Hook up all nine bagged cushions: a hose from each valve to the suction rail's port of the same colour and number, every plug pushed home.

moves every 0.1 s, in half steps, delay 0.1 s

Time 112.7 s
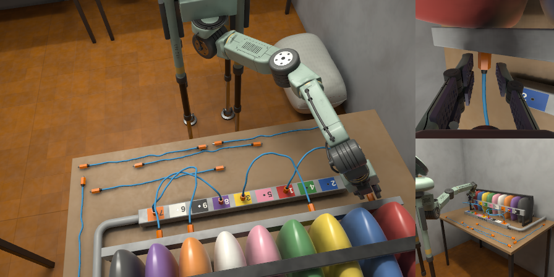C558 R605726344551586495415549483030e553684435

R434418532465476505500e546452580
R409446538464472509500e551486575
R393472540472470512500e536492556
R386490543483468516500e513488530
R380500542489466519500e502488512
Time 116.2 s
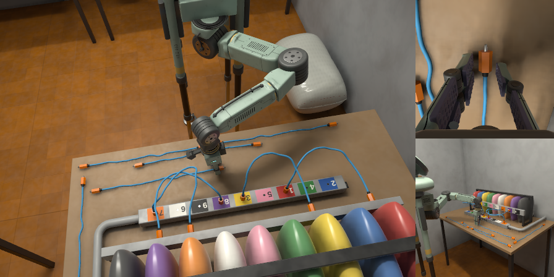C558 R494765385511599501518499402030e559694438

R500502500
hold
hold
R500500500500500500470
hold
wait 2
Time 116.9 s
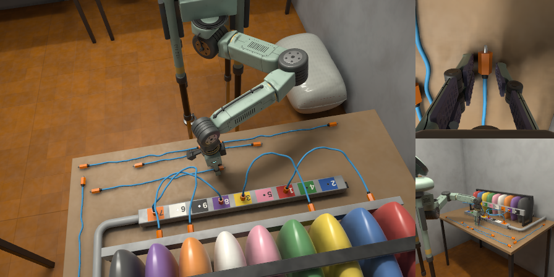C558 R494765385511599501518499402024e559695438

hold
hold
hold
hold
hold
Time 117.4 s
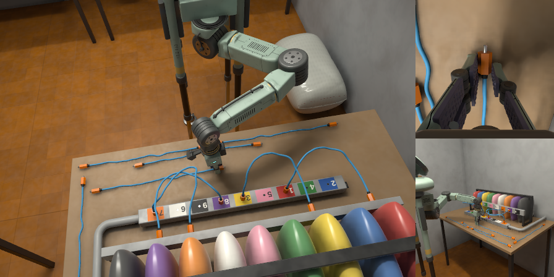C558 R494765385511599501518499402017e559695438

hold
R500474502e497480504
R503448507
R517444531
R538458555
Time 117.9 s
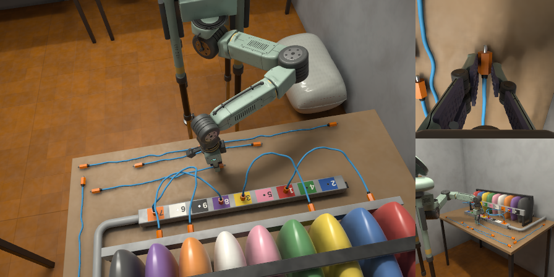C558 R494760386511599501518499402017e560691439

R573478554
R601494542e556502594
R616502536e553506601
R618502533502500500500e545506602
R615500528e534506594
